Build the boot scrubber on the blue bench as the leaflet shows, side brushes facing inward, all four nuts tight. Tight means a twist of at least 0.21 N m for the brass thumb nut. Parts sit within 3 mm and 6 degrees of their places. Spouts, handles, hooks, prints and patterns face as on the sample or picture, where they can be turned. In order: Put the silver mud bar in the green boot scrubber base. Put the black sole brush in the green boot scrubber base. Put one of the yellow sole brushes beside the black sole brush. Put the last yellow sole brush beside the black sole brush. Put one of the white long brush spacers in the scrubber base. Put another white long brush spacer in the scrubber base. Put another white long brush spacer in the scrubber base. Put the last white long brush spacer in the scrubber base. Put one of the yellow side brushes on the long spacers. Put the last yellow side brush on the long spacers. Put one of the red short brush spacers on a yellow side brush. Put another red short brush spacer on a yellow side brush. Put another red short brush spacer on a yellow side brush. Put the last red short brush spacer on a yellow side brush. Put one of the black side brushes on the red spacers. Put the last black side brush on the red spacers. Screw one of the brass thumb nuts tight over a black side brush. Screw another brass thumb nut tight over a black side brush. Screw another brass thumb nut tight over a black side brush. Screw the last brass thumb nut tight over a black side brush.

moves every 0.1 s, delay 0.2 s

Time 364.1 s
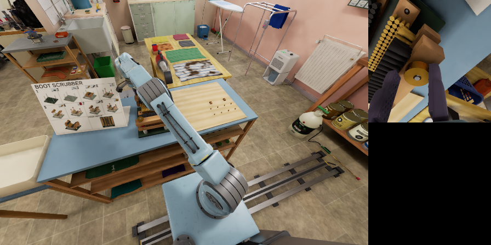C552 R426633415500600501409500541039e472579347 E481552

R499500492500454500500
R501499491500449500500
R502499492500448500500
R504500493500448500500
R505500493500449500500
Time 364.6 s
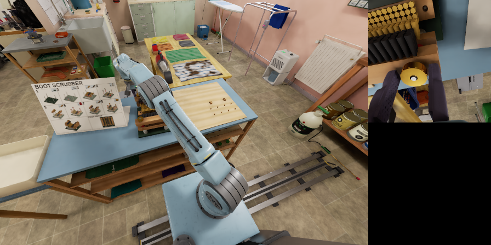C552 R425634412500600501406500465039e473576347 E481552

R507500495501449500500
R507500496501448500500
R508500497500449500500
R508500499500449500500
R509500501500449500500
